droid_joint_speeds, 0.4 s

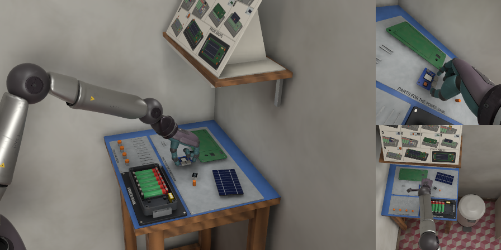R joints -19 37 -23 81 2 27 19, 693 15 24, 2 -1 -100, 96 -28 3, 26, tips 15 18 125, 15 75 125, 6 43 75, -10 41 66, -21 39 60. Torso joints 486. Base. Camera -9 -928 771, 53 71 -47, 80 -60 0

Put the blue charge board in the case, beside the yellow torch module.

[0.00, 0.01, 0.00, 0.00, 0.00, -0.01, 0.00, 0.73, 0.000, 0.000, 0.000, 0.000, 0.000, 0.000, 0.000, 0.000, 0.000, 0.000, 0.000, 0.000, 0.000, 0.000, 0.000, 0.000, 0.000, 0.000, 0.000]
